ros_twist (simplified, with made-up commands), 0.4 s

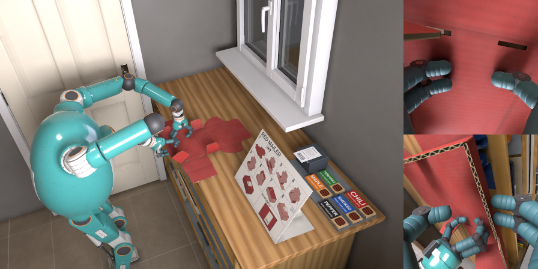R 453 34 58, 68 13 -72, -72 26 -64, 45, tips 0 -30 130, 12 30 131, -12 33 131. L 542 152 2, 1 -3 -100, 98 17 0, 44, tips 0 32 129, 12 -29 130, -12 -29 130. Base. Camera 174 -1460 1389, 22 74 -64, 93 -35 -8

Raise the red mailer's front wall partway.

right_twist: {linear: {x: 0.017, y: -0.060, z: 0.093}, angular: {x: 0.68, y: 0.63, z: -0.48}}
right_gripper: {position: 0.027}
right_thumb: {thumb_x: 0.000, thumb_y: 0.027, thumb_z: 0.000}
right_index: {index_x: 0.000, index_y: 0.000, index_z: 0.001}
right_middle: {middle_x: 0.000, middle_y: 0.004, middle_z: 0.001}
left_twist: {linear: {x: 0.000, y: 0.000, z: 0.000}, angular: {x: 0.00, y: 0.00, z: 0.00}}
left_gripper: {position: 0.050}
left_thumb: {thumb_x: 0.000, thumb_y: 0.000, thumb_z: 0.000}
left_index: {index_x: 0.000, index_y: -0.003, index_z: 0.001}
left_middle: {middle_x: 0.000, middle_y: -0.003, middle_z: 0.001}
cmd_vel: {linear: {x: 0.000, y: 0.000}, angular: {z: 0.000}}
